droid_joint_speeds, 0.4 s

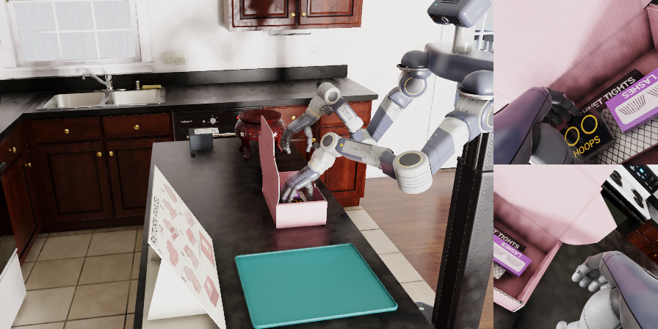R joints 20 36 -28 106 12 -101 14, 524 -181 152, 0 1 -100, 100 1 0, 59, tips 15 10 125, 21 84 125, 4 84 125, -13 84 121, -27 87 109. L joints 23 67 -90 82 33 -70 67, 580 58 47, 0 0 -100, -100 -2 0, 66, tips 15 -6 124, 21 -87 125, 4 -87 125, -13 -88 121, -27 -90 109. Torso joints 675. Base. Camera 904 1427 750, -10 -92 -37, -99 12 -2

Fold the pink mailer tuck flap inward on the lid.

[-0.02, 0.33, 0.16, -0.21, 0.19, -0.09, -0.03, 0.50, 0.000, 0.014, 0.000, 0.000, -0.015, 0.003, 0.000, -0.011, 0.002, 0.000, -0.014, 0.000, 0.000, -0.018, 0.000, 0.04, 0.13, 0.11, 0.17, 0.14, -0.19, -0.05, 0.31, 0.000, 0.000, 0.000, 0.000, 0.000, 0.000, 0.000, 0.000, 0.000, 0.000, 0.000, 0.000, 0.000, 0.000, 0.000, 0.000, 0.000, 0.000, 0.000]
